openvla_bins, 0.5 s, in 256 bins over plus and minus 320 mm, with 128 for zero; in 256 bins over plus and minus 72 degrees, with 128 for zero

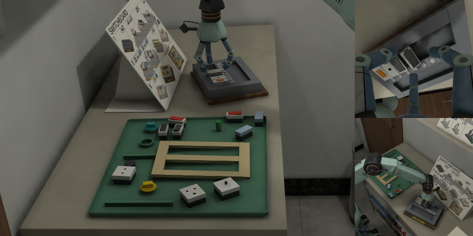R 112 -170 1868, 6 87 49, 75 -37 55, 61, tips 0 -39 146, 32 19 146, -34 19 146. Base. Camera 770, -9 -89 -45

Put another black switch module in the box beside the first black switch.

129 125 124 130 126 132 48 128 133 128 123 125 128 134 124 128 128 128 128
